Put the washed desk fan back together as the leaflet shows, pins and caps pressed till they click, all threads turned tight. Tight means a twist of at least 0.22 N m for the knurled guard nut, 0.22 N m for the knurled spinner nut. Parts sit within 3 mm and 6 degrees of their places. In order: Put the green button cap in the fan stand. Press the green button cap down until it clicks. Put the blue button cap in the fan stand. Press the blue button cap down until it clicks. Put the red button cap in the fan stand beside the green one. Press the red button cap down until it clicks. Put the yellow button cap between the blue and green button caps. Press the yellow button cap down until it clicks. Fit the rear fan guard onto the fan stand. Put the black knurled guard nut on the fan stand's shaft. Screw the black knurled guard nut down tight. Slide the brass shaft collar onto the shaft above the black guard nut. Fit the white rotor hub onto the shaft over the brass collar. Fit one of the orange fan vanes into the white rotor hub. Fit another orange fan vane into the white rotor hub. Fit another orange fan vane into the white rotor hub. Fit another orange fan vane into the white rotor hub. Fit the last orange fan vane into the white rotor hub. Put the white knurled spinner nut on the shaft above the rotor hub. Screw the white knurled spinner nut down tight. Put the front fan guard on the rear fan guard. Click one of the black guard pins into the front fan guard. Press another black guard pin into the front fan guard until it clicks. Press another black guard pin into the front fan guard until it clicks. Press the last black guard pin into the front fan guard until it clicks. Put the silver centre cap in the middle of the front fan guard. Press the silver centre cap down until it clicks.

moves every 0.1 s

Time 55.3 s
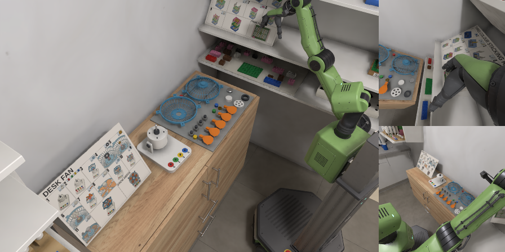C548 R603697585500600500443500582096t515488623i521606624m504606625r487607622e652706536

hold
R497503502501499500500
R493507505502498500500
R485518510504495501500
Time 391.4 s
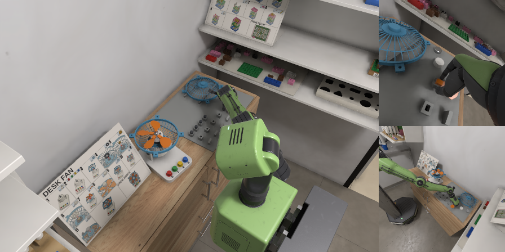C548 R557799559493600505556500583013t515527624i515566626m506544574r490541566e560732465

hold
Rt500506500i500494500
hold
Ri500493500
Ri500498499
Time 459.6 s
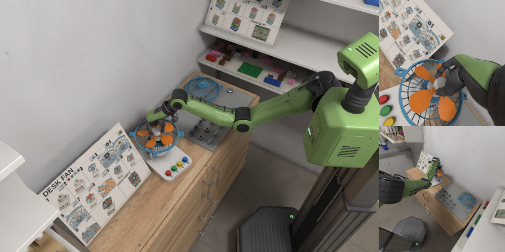C548 R467761483500600499402500518014t510523626i531561625m507544570r490541562e559736475

Rt485502498i505505501
Rt496498499i500505500
Rt507493500i492508500
Rt516491500i484508500
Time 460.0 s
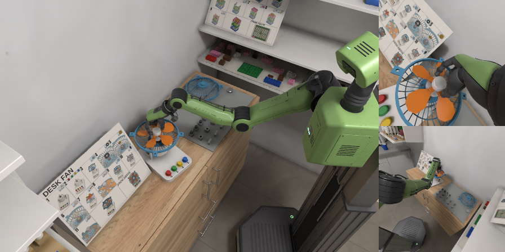C548 R466761484500600500402500518017t496524624i534567625m507544570r490541562e560736476

R500499498t519493500i481506500
Rt514499500i487500500
Rt507508499i495492499
Rt502517497i501484497
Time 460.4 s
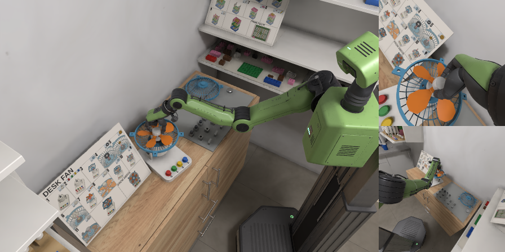C548 R466761484500600500402500517024t517519624i514572625m507544570r490541562e559736475

Rt501518496i503482496
R500500500t497516496
Rt496516497
R500500500t495517496i504483495
Rt494518496i506482495
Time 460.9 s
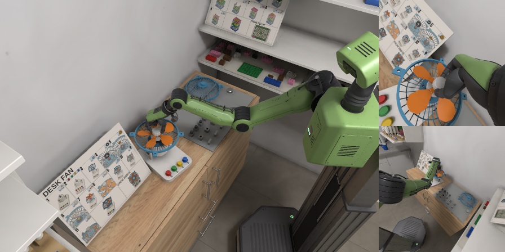C548 R466761484500600500402500517021t516521624i516570625m507544570r490541562e559736475

Rt493519496i506481495
Rt492521497i505481495
Rt492522497i502481495
Rt493523497i501481495
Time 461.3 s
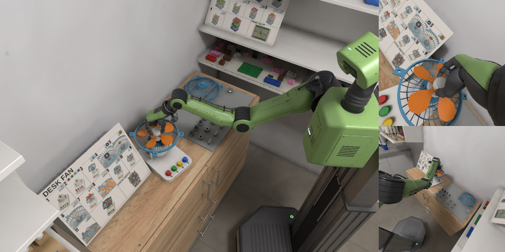C548 R466761483500600500402500518017t512522626i527565625m507544570r490541562e559736475

Rt494522496
Rt485504498i505500500
Rt483502498i505505501
Rt486501498i503506501
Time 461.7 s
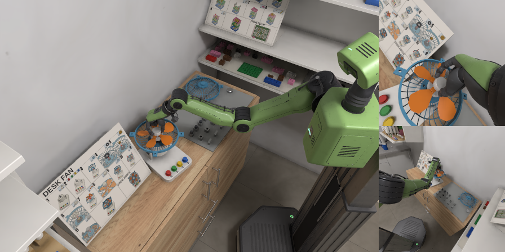C548 R467761484500600500402500518015t499524625i534563625m507544570r490541562e560736475

Rt501496499i496508500
Rt513492500i487509500
Rt520492500i482508500
Rt517496499i485503500
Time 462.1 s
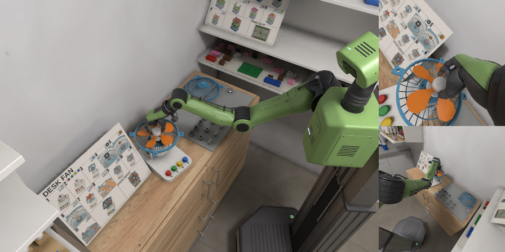C548 R466761484500600500402500517025t508518625i523574625m507544570r490541562e559736475

R500500499t510504499i492495500
Rt504513498i499486498
R500500499500500500500t501518497i502482497
Rt497516497i503483496
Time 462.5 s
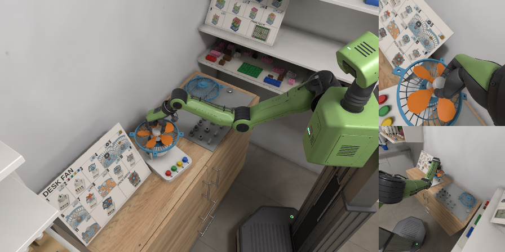C548 R466761484500600500401500517021t517521624i515570626m507544570r490541562e560736475

R500500501t496516497i503483496
Rt496516496
Rt495517496i504483495
R500500500t494518496i505482495
Rt493519497i505482495
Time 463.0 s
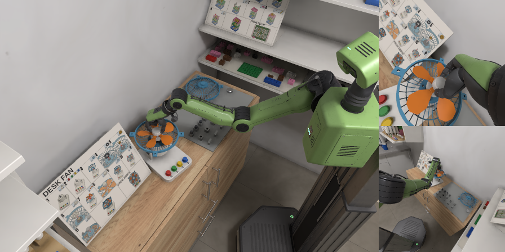C548 R466761484500600500402500518021t515521624i519570626m507544570r490541562e559736475

Rt493520497i504481495
Rt493520497i502482495
Rt493521496i501482495
Rt495516497i499486496
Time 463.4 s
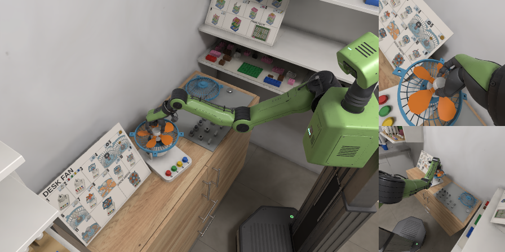C548 R466761483500600499402500518018t513522626i527566625m507544570r490541562e559736475

Rt492508498i501495498
Rt487500498i503503500
Rt487498498i503505500
Rt495497499i498506501
